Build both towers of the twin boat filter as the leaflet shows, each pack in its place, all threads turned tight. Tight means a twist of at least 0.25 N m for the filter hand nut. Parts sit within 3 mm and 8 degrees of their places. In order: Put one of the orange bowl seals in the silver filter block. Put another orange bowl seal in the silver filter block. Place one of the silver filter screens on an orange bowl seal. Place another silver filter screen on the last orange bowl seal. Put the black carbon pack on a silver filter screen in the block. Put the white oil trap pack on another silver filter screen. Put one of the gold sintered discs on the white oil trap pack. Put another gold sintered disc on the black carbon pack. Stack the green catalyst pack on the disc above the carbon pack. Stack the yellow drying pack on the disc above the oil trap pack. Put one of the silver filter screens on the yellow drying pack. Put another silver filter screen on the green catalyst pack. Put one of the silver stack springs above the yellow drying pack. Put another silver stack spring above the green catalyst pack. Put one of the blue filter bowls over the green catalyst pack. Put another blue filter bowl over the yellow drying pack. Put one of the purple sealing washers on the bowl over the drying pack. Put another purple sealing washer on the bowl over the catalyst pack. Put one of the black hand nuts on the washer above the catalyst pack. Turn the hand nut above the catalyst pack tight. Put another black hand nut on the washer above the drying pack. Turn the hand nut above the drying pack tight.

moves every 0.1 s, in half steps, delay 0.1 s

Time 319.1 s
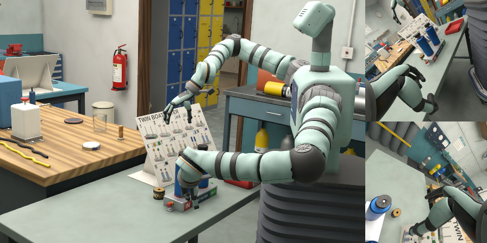C515 R500604648500600500404500472071t512498604i518581606m503581606e555541716 L512643550517598508536501407021t514484590i514437592m505464562e575587493

R494476531500488500500
hold
R500498502
hold
hold
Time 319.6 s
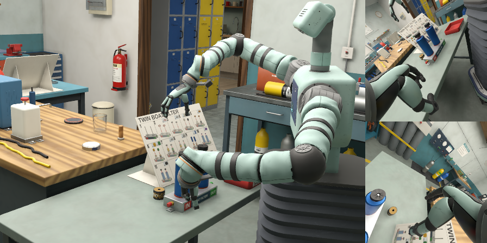C515 R498601653500600500406500465071t512498604i517580606m503581606e560540723 L512643550517598508536501407021t514484590i514437592m505464562e575587493

hold
hold
hold
hold
hold
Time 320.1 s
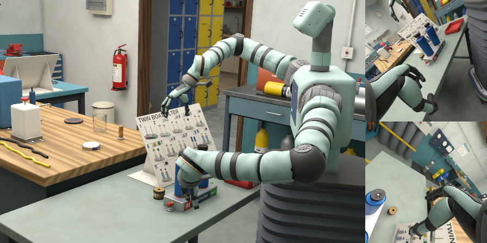C515 R498601653500600500406500465071t512498604i517580606m503581606e560540722 L512643550517598508535501407021t514484590i514437592m505464562e575587493

hold
hold
hold
hold
hold
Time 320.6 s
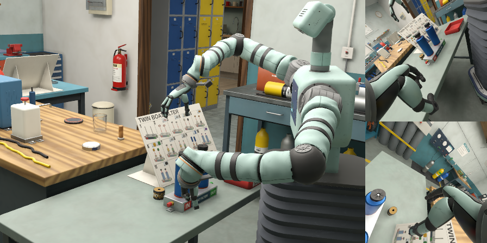C515 R498601653500600500406500465071t512498604i517580606m503581606e560540722 L512643550517598508536501407021t514484590i514437592m505464562e575587493

done
